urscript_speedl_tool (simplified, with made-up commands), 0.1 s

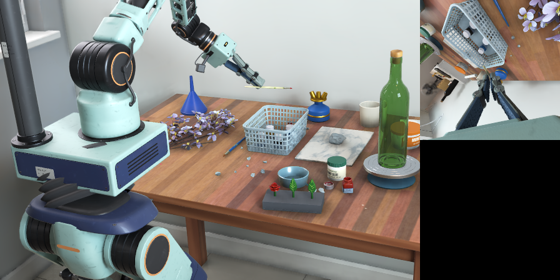R 104 577 1846, 73 68 -4, -46 54 70, 4. Base. Camera 745, -3 38 92, 100 7 0

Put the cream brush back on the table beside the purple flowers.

speedl(in_tool([-0.063, 0.228, 0.089, -0.19, -0.18, 0.90]), a=5)
rq_move(255)
set_base([0.000, 0.000, 0.00])
